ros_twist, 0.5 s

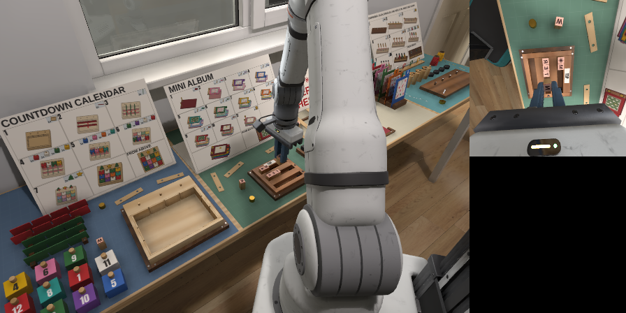R 185 -446 835, 1 0 -100, 76 -65 1, 15. Base. Camera 133 238 1416, 21 -73 -65, -97 -26 -3

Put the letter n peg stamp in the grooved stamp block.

twist: {linear: {x: -0.016, y: -0.009, z: -0.039}, angular: {x: 0.00, y: -0.01, z: -0.03}}
gripper: {position: 0.007}
cmd_vel: {linear: {x: 0.000, y: 0.000}, angular: {z: 0.000}}
